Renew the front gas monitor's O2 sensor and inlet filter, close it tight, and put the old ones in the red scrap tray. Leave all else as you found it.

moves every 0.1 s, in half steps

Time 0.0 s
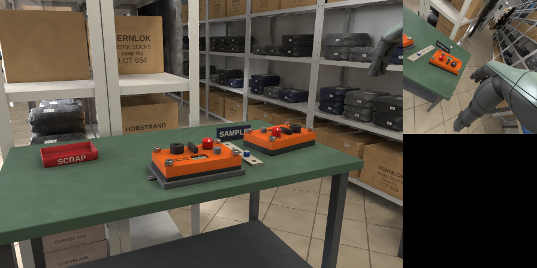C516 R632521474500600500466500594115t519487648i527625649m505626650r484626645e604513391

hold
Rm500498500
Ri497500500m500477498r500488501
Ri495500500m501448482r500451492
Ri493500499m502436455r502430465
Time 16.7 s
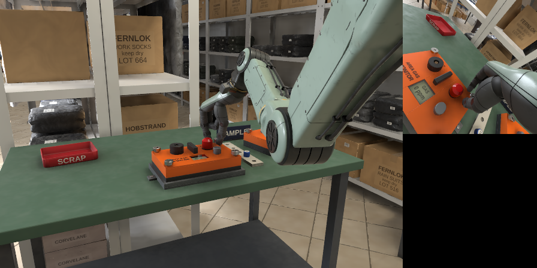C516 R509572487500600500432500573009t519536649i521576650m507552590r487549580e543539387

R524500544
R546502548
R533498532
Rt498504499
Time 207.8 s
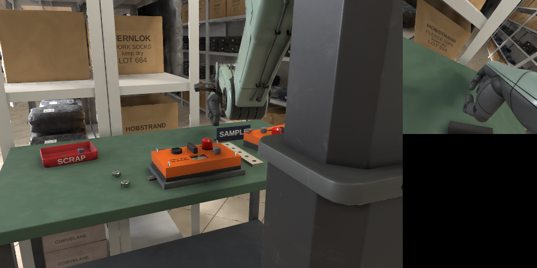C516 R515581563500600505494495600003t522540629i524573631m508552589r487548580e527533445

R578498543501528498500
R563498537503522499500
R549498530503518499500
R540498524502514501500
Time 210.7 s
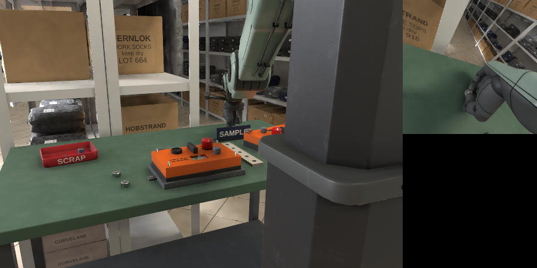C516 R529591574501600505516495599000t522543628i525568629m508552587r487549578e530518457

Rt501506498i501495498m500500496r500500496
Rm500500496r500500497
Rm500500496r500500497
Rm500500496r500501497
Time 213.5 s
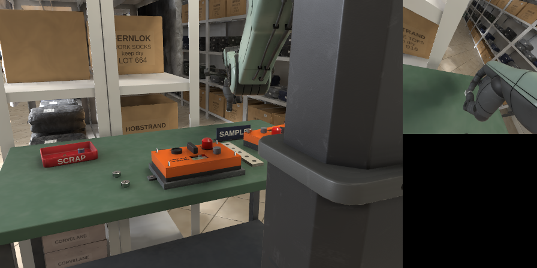C516 R529569574501600505516495599000t522544628i525568630m508554575r487551568e530521455

B483500500
B471500500
B461500500
B453500500
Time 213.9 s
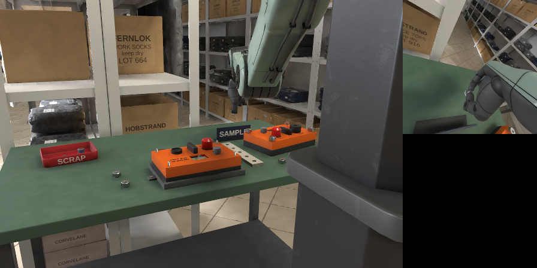C516 R534569561501600505516495599000t522544628i525568630m508554575r487551568e534520444

B448500500
B446500501
B446500501
B449500500
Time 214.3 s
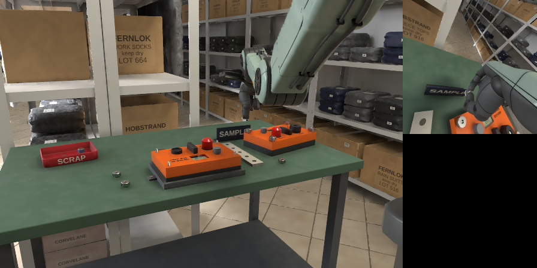C516 R542569538501600505516495599000t522544628i525568630m508554575r487551568e542521422

B455500500
B463500500
B473500500
B485500500
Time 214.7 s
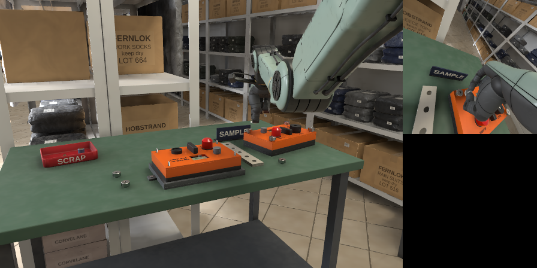C516 R547569524501600506516494599000t522544628i525568630m508554575r487551568e548521406

hold
hold
hold
hold
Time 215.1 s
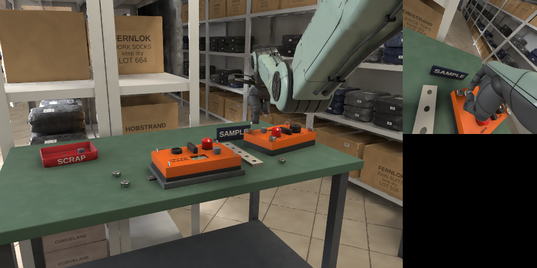C516 R547570524501600505515495599000t522544628i525568630m508554575r487551568e548521405

hold
hold
hold
hold
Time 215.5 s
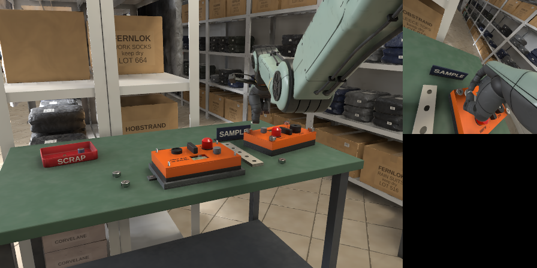C516 R547569524501600505516495599000t522544628i525568630m508554575r487551568e548521405

R482498485500496500500
R462496466500490500500
R442496450500484500500
R429494440500482500500
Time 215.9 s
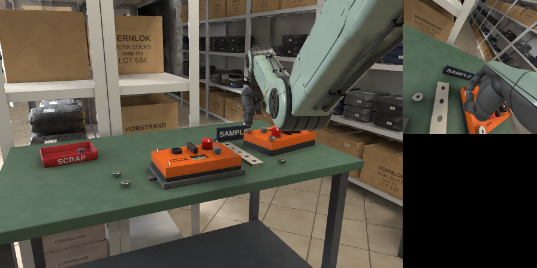C516 R538568516500600506507494600000t522544628i525568630m508554575r487551568e546528399

R424496436500480500500
R424496436498480499500
R426496437497480501500
R424496436497480501500t502505499i500494498
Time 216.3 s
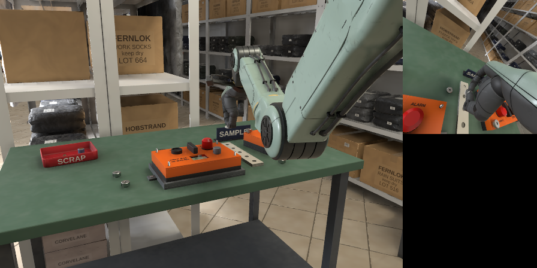C516 R521567501500600506492494599000t522544628i525568630m508554575r487551568e541538389

R424496436498480499500
R424496436497480501500
R426496437497478501500
R425496438498480499500
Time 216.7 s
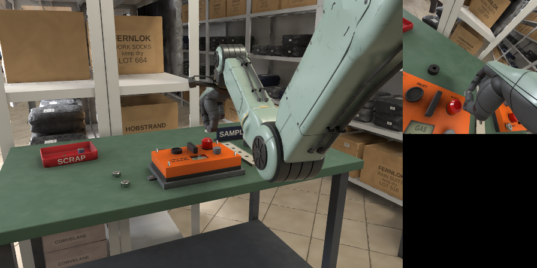C516 R504566487499600506476494597000t523543629i525567630m508554575r487551568e536544380

R423498438500480500500
R427500439499480502500
R442498449497484501500
R460500465497488501500
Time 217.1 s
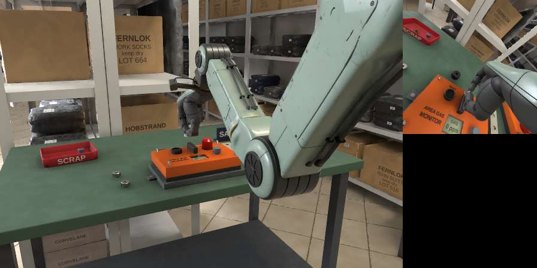C516 R490566475499600506464494593000t523543629i525567630m508554575r487551568e532548373

R473508476497492501500
R479514483499494502500
R487510490
hold
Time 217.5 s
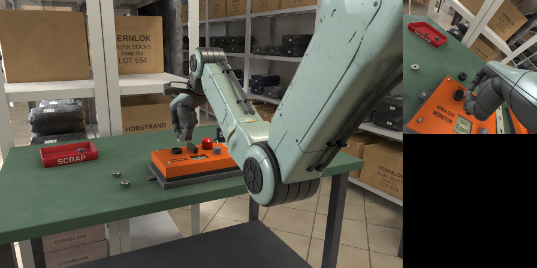C516 R486568472498600505460494592000t523543629i525567630m508554575r487551568e531550370

Rt501506497
hold
hold
hold
hold
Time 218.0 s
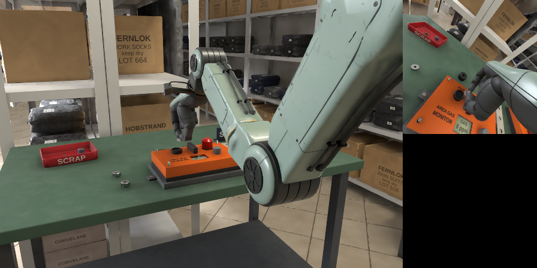C516 R486568472497600505460494592000t523543628i525567630m508554575r487551568e531550370

R487504495
R476510491499500497500
R482520491
R493526497
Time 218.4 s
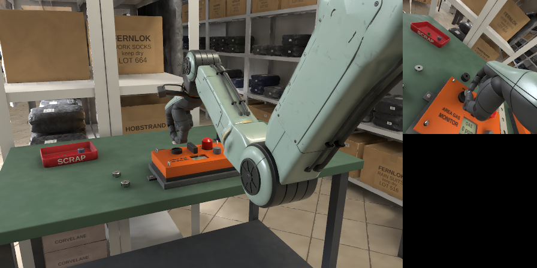C516 R483570470499600504460495592000t523543628i525567630m508554575r487551568e530550369

R500524500
R502518501
R502514501
R500510500
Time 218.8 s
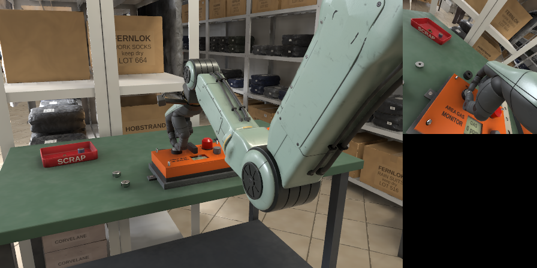C516 R483575470499600505460495592000t523543628i525567630m508554575r487551568e531551368

hold
hold
hold
R500502500
R499500502
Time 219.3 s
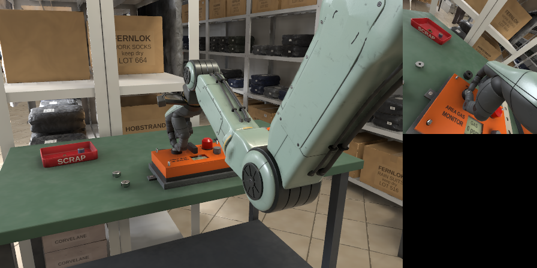C516 R483575470498600505460495592000t523543628i525567630m508554575r487551568e531551368

hold
R499502502
R498502499
R497502497
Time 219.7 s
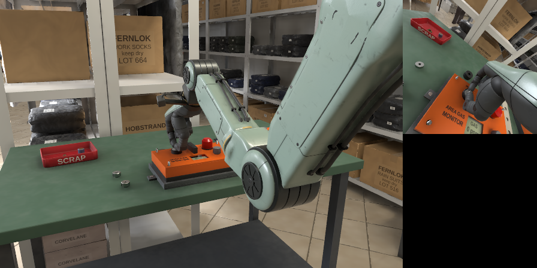C516 R483575470499600505460495592000t523543628i525567630m508554575r487551568e530551368

R500502496
R502502494
R503502497
R504502500
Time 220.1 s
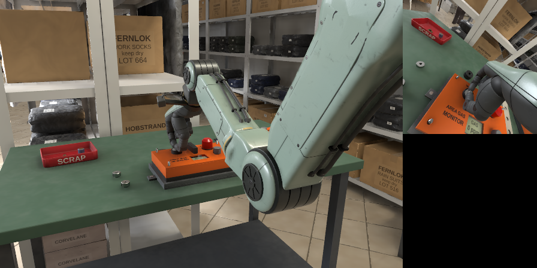C516 R483575470498600505460495592000t523544628i525567630m508554575r487551568e531551368

R506502502t500506498i501494497
R503502503
R500502504
R498502506
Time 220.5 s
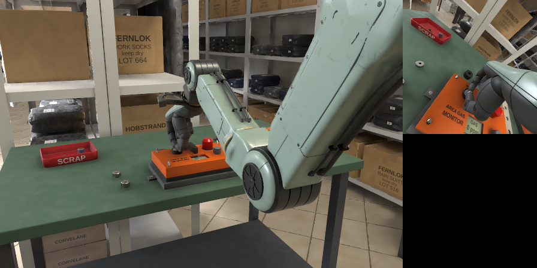C516 R483575470499600504460495592000t523543628i525567630m508554575r487551568e531551368

hold
R497502501
R499504497
hold
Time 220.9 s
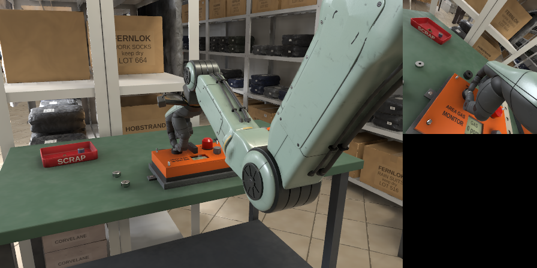C516 R483575470498600505460495592000t522544628i525568630m508554575r487551568e531551368

hold
R500506500
R500510500
R500512500
hold
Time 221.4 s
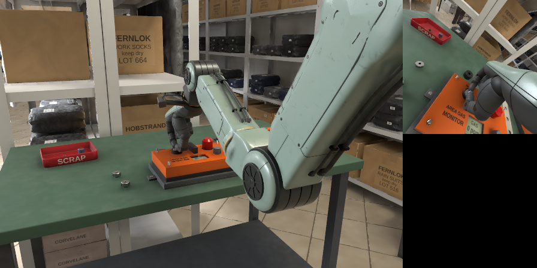C516 R483575470498600505460495592000t522544628i525568630m508554575r487551568e531551368

R500508500
R500502500t500504499i501495498
R500502500500500500500t500501499i500498499
Rt500499500i500501500
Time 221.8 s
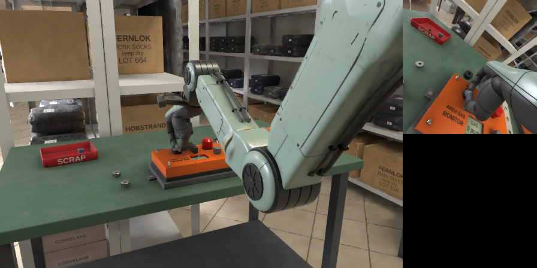C516 R483575470498600505460495592000t522543628i525568630m508554575r487551568e531551368

hold
Rt500499500i500501500
Rt500499500i500501500
Rt500496500i499503500
Rt500495500i499505500
Rt500494500i499505500
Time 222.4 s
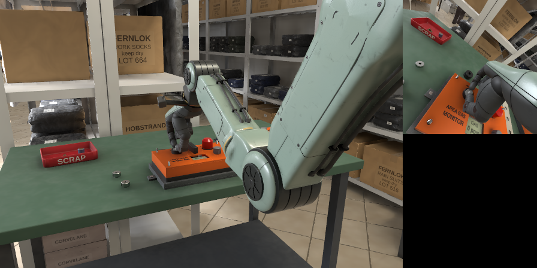C516 R483575470498600505460495592005t522539627i524572630m508554575r487551568e531551368

Rt500496501
hold
Rt500498501i499502501m500498514r500497512
Rt500499501i500500501
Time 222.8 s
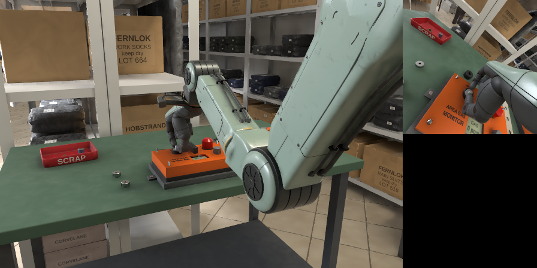C516 R483575470498600505460495592007t522537628i524575630m508552583r487549574e531551368

Rt500502500i500497500m500500509r500498508
Rt501505498i501495498m500501497r500501497
R500498500t501506498i501494498m500500496r500500496
R500484500t500503499i500498499m500500496r500500497
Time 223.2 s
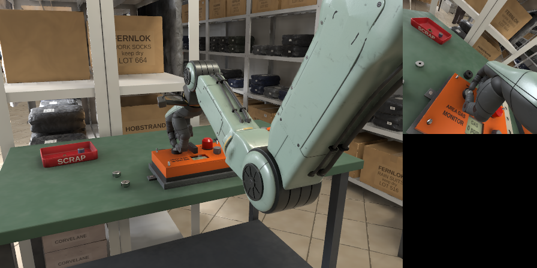C516 R483575470498600505460495592000t523542626i525569628m508552584r487549575e531551368

R499468502t500497502i499505502m500500503r500499505
R500466500m500501504r500500505
R500472500
R500484500m500500503
